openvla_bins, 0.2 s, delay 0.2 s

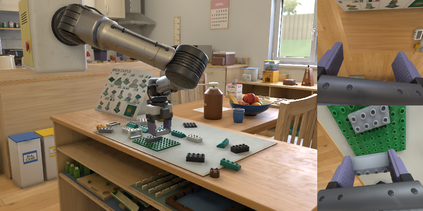R 4 98 1206, 1 98 20, 83 -12 55, 62. L -346 -278 1788, 1 98 20, 50 17 -85, 94. Base. Camera 413, -1 -98 -20

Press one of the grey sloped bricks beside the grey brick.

115 128 151 128 120 126 137 128 128 128 128 128 128 255 128 128 128
